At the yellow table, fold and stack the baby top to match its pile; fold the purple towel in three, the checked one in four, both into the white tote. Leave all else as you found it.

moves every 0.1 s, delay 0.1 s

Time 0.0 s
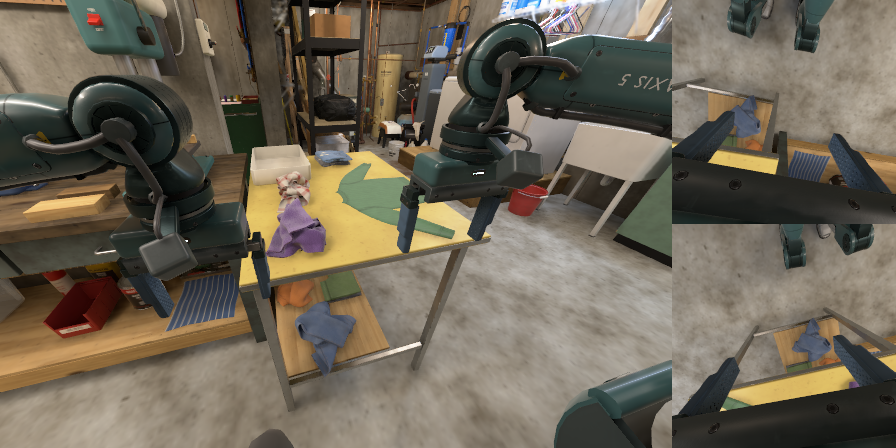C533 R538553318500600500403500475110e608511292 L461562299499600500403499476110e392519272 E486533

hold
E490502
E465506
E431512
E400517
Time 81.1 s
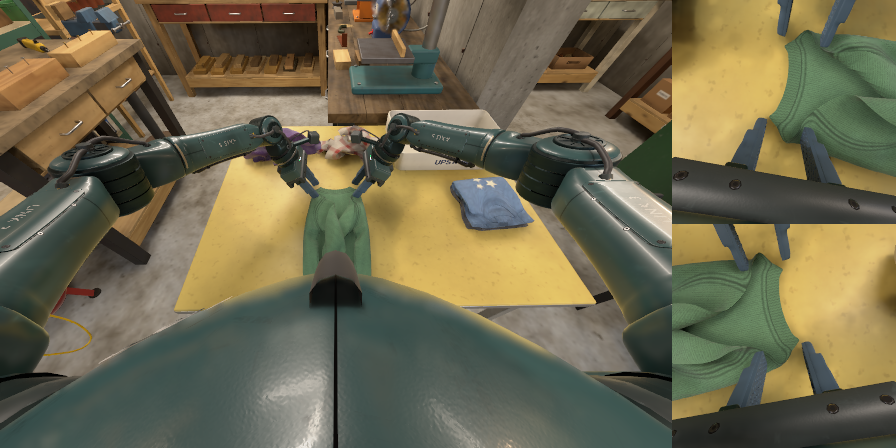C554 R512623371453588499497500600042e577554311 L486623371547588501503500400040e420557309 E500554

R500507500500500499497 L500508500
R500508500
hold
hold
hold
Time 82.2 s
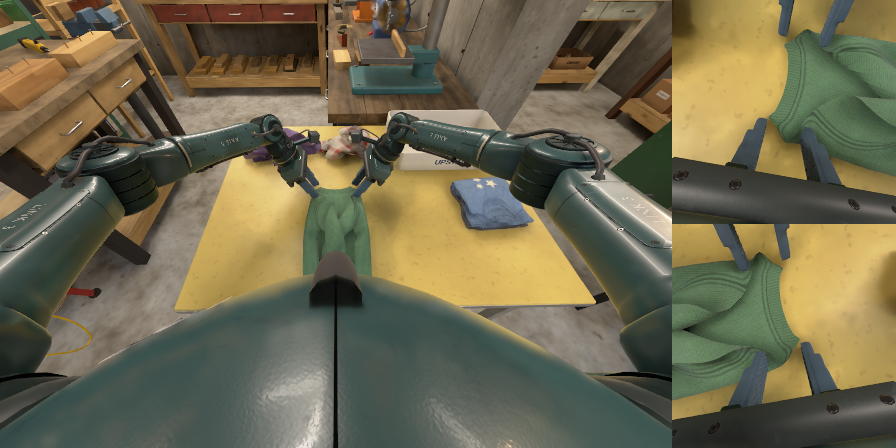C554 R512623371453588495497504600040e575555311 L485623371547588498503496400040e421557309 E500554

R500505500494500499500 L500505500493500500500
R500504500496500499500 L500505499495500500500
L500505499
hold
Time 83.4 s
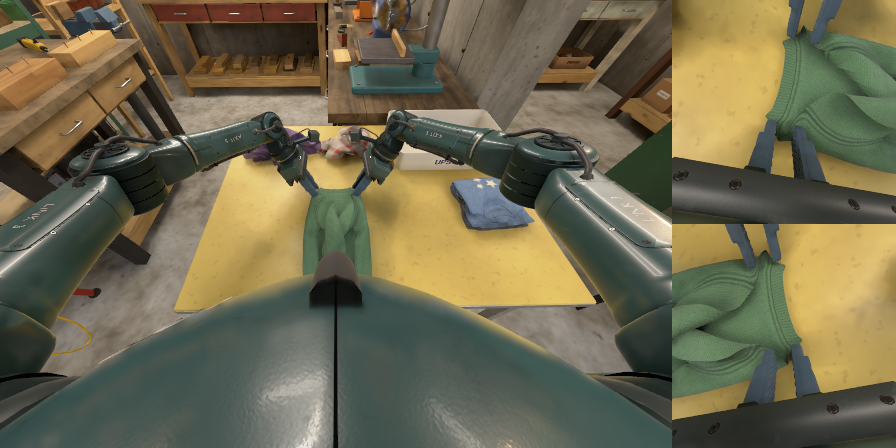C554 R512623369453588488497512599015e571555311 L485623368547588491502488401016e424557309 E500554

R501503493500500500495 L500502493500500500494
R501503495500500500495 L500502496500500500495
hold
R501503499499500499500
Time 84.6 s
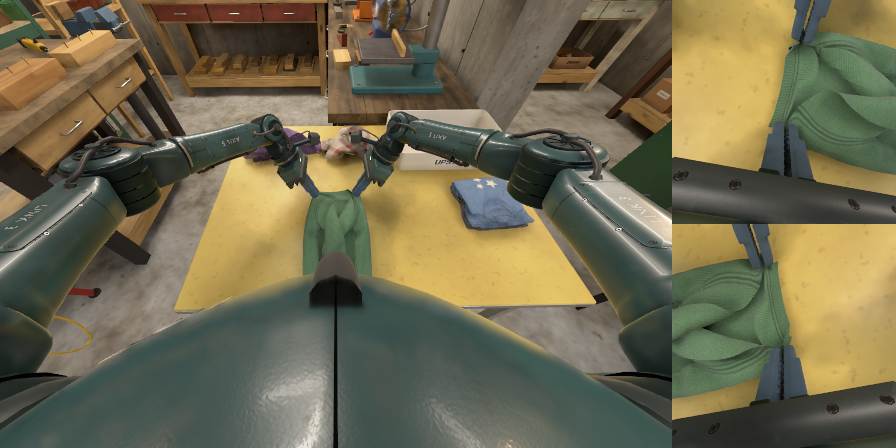C554 R512623367453587488498512599004e574555311 L486623366548587490502488401003e422557309 E500554

R500483496505500500500 L500482496505500500500
R500475493507500500500 L500476494507500500500
R500474491508500500500e524478496 L500474492508500500500
R500475490507500500500 L500475490507500500500
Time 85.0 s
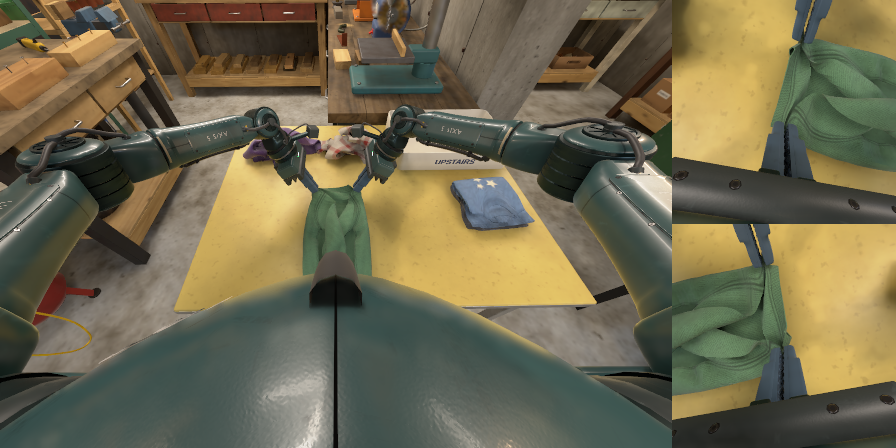C554 R512615364453588496498503600003e582550310 L486615364547588498502497400003e415553307 E500554

R500475488506500500500 L501475487506500500500
R500476486506500500500 L501476485506500500500
R500477484506500500500 L501477483506500500500
R500478481506500500500 L501478482505500500500
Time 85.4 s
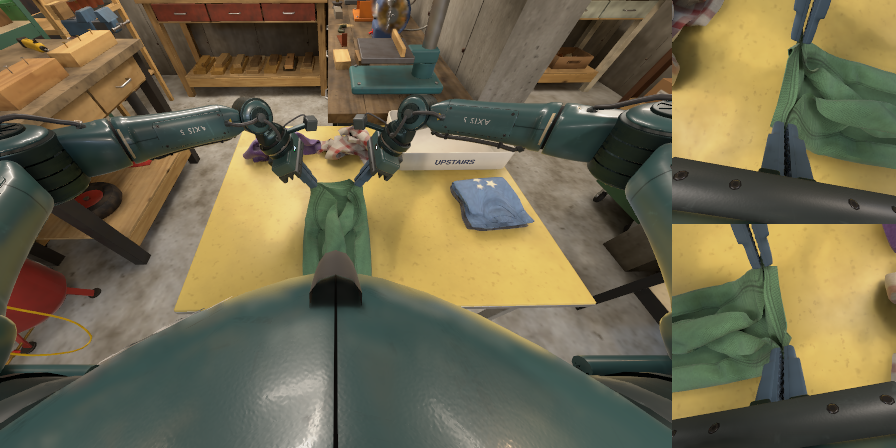C554 R512605359453588505498493600003e591542307 L486605358547588507503507400003e405547304 E500554

R500482480505500501500 L500482480505501500500
R500484479505499501500 L501485479506501500500
R500487478506499500500 L501487478506500500500e484488490
R499488477506500500500 L501488477505500500500e486487491
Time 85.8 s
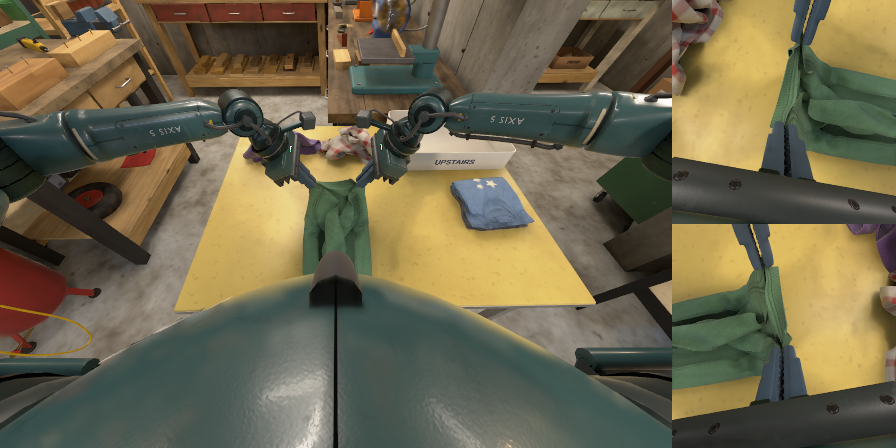C554 R512597350453587512497485599003e599536302 L486597349547587515502516401003e398542300 E500554

R500490475505500500500e513489490 L501489475505500500500
R500491474505500500500e512488490 L501491474505500500500
R500493474506500500500e511491490 L501493474506500500500
R500496474506500500500e512496490 L500496474506500500500
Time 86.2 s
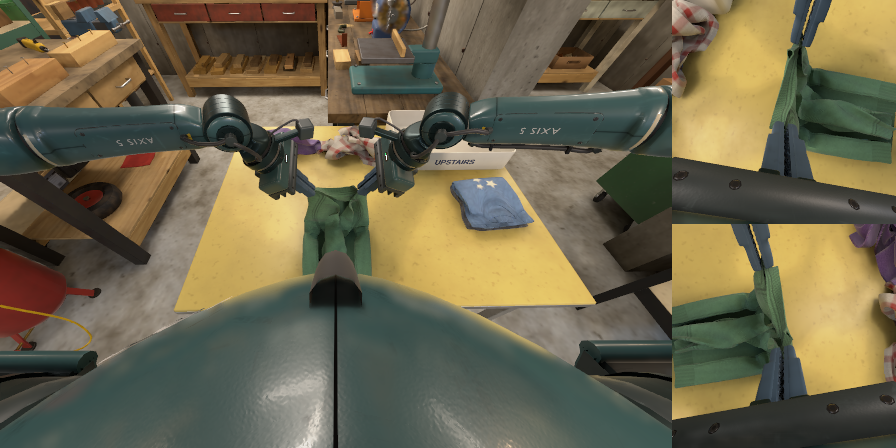C554 R512593339453586520498476597003e605530298 L486593338546586522503524403003e392537296 E500554

R500499474506500500500e511499491 L500499474506500500500
R500502475507500500500e508500493 L501503474507501500500
R500507475507499500500 L501507474507501500500
R500509476506499500500 L501508476507500500500
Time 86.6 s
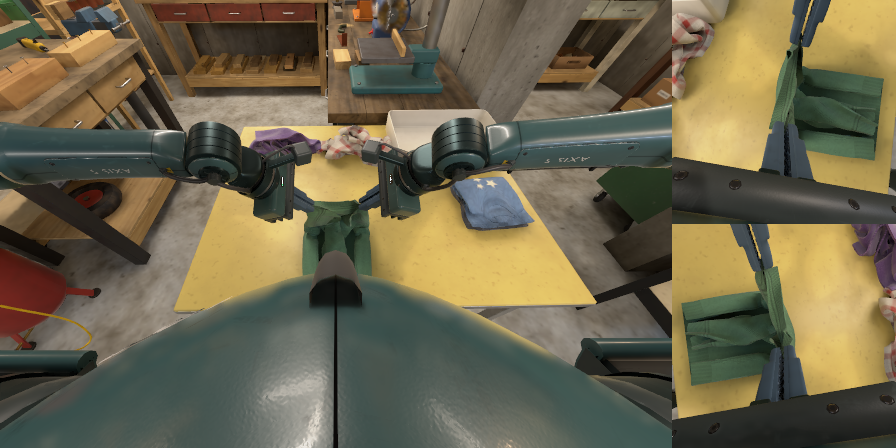C554 R513593327453583529498466594003e609530294 L486593327546583531502534406003e388537292 E500554

R500509481505500500500 L501508482505500500500
R500506487504500500500 L500507487503500500500
R500503494 L500504494
L500501498
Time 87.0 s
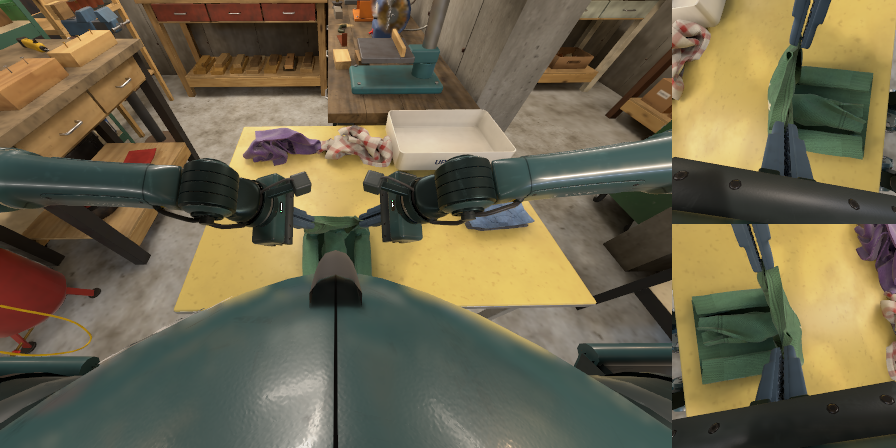C554 R513596320452581535497459591003e612534292 L487596320546581537503540408003e387541291 E500554

hold
L500500500501500500500
hold
hold
hold
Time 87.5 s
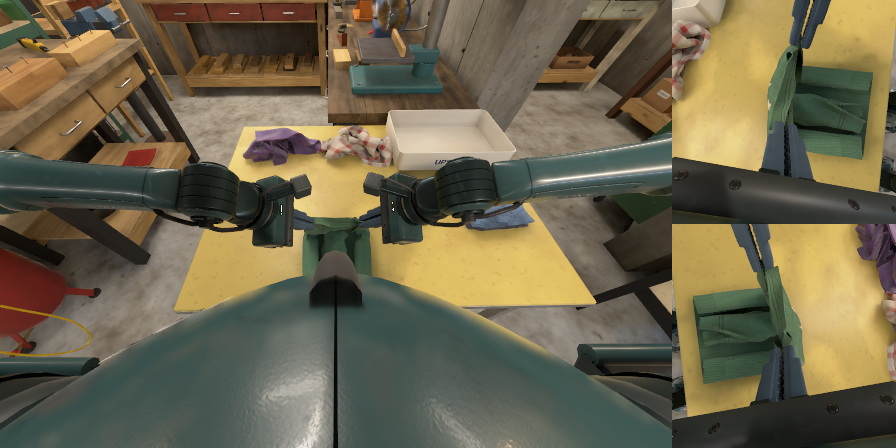C554 R513596320453581535497459591003e612534292 L487596319546580537502541409003e387541291 E500554

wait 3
R500502497 L500502497
R500505493501500500500 L500505493501500500500
R500510487502500500500 L500510488502500500500
R500514484503500500500 L500513484503500500500
R500516483503500500500 L500515483503500500500
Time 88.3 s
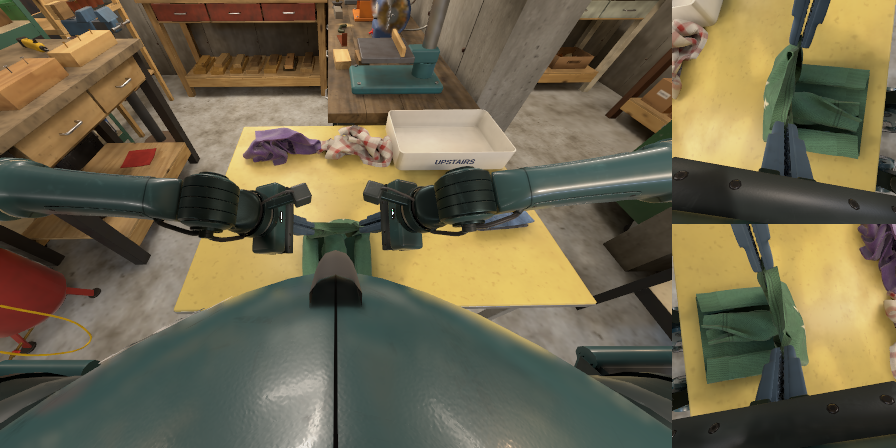C554 R513598317453580536497458591003e612536292 L487599317546580538502542409003e387544290 E500554

R500516484503500500500e499514500 L500515485503500500500
R499516486503500501500 L500516486503500500500
R499517487503500500500 L500517486503500500500
R500518488502500500500 L500518488503500500500
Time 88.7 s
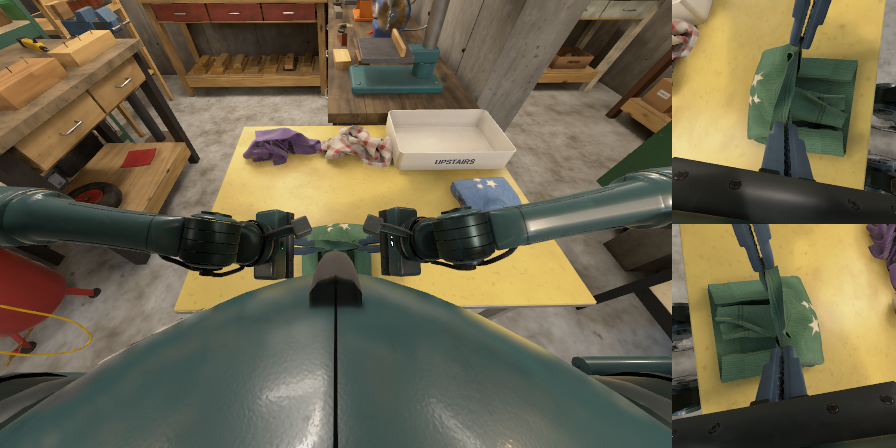C554 R513605310452578540497454589003e612543292 L487605310546578542502546411003e386551288 E500554

R501518489502500500500 L500518489e502514497
R501515492502500500500 L500514492502500500500e502510498
R500511495 L500511495
R499508497501500500500e500514495 L503508496501501500500e500518492
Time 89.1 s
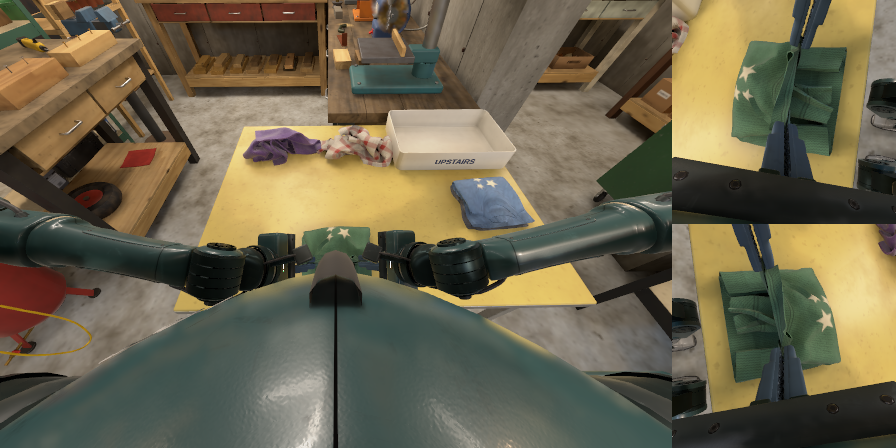C554 R513613306452577542498451587003e611552290 L487613305546576545503550413003e387558287 E500554

R499508497501500500500e504526486 L504507496e497538476
R500508497501500500500e507534477 L501508497501500500500e496550460
R500507497501500500500e506534475 L504505497503501499500e501553454
R499505497e504531475 L508502498503502499500e510554452
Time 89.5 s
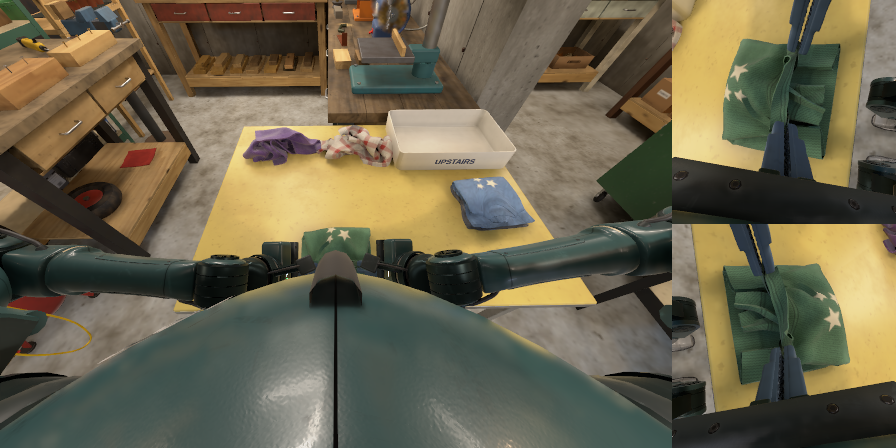C554 R512616304452576543498450586003e613561285 L488616304547576545502550413003e386571277 E500554

R500505498501500500500e502529474 L502503499e515551445
R503505499e502524475 L491508500500498502500e513540442
R503504500e502513484 L489508500500497502500e508522462
Le503507487
